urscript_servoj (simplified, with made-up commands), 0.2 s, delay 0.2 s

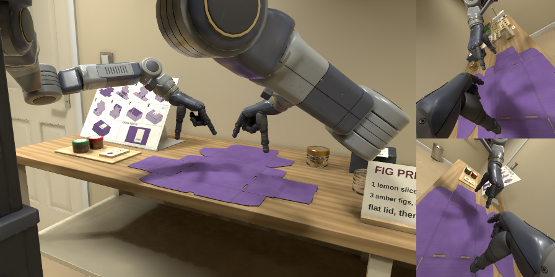R joints 36 63 -69 70 91 -65 -50, 577 -90 111, 6 16 -98, 33 93 18, 72, tips 15 -12 123, 15 105 124, 6 44 74, -10 40 66, -21 39 59. L joints 38 67 -76 72 96 -60 -48, 575 86 112, 6 -16 -98, -34 92 -17, 71, tips 15 12 123, 15 -105 124, 6 -43 74, -10 -40 66, -22 -39 60. Torso joints 636. Base. Camera -258 -387 329, 86 45 -23, 46 -89 2
right: servoj([0.6341, 1.0936, -1.2033, 1.2292, 1.5905, -1.1357, -0.8658])
right: rq_move(65)
right: set_thumb([0.015, -0.012, 0.123])
right: set_index([0.015, 0.105, 0.124])
right: set_middle([0.006, 0.044, 0.074])
right: set_ring([-0.010, 0.040, 0.066])
right: set_little([-0.021, 0.039, 0.059])
left: servoj([0.6603, 1.1645, -1.3270, 1.2484, 1.6826, -1.0455, -0.8333])
left: rq_move(65)
left: set_thumb([0.015, 0.012, 0.123])
left: set_index([0.015, -0.105, 0.124])
left: set_middle([0.006, -0.043, 0.074])
left: set_ring([-0.010, -0.040, 0.066])
left: set_little([-0.022, -0.039, 0.060])
set_torso([0.636])
set_base([0.000, 0.000, 0.0000])

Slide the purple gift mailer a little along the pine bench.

right: servoj([0.6258, 1.0148, -1.2151, 1.1766, 1.5611, -1.0938, -0.9479])
right: rq_move(139)
right: set_thumb([0.015, 0.006, 0.121])
right: set_index([0.015, 0.083, 0.116])
right: set_middle([0.007, 0.044, 0.074])
left: servoj([0.6529, 1.0798, -1.3417, 1.1999, 1.6497, -1.0067, -0.9102])
left: rq_move(139)
left: set_thumb([0.015, -0.006, 0.120])
left: set_index([0.016, -0.083, 0.115])
left: set_middle([0.006, -0.044, 0.074])
left: set_ring([-0.010, -0.041, 0.066])
left: set_little([-0.021, -0.039, 0.060])
set_base([0.000, 0.000, 0.0001])
